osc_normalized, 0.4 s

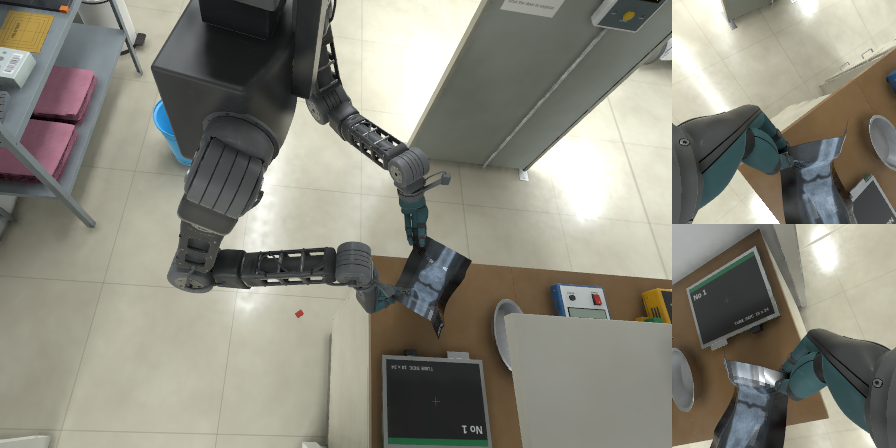R 426 -240 983, 74 45 -49, -17 -58 -79, 0, tips 16 40 124, 20 51 126, 4 48 125, -12 46 121. L 472 -80 984, 38 -78 -50, -16 -59 79, 0, tips 16 -40 124, 22 -51 126, 3 -50 125, -12 -46 121. Base. Camera 203 -546 1910, 4 43 -90, 96 22 15

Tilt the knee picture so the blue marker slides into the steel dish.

[0.000, 0.000, 0.000, 0.000, 0.000, 0.000, 0.99, 0.000, 0.000, 0.000, 0.000, 0.000, 0.000, 0.000, 0.000, 0.000, 0.000, 0.000, 0.000, 0.000, 0.000, 0.000, 0.000, 0.000, 0.000, 1.00, 0.000, 0.000, 0.000, 0.000, 0.000, 0.000, 0.000, 0.000, 0.000, 0.000, 0.000, 0.000, -0.030, 0.146, -0.165]
